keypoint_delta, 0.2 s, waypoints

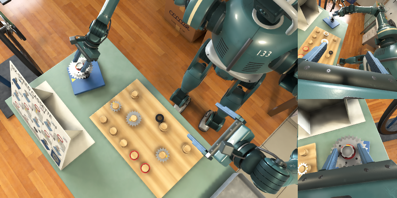R -306 947 490, -53 73 -42, -63 -1 78, 54. L 174 635 147, -49 53 70, 66 -30 69, 110. Base. Camera 1084, 2 95 32, 100 -2 0

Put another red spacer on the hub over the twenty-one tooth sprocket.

R510480490500500500500500500 L500500500 B499500500
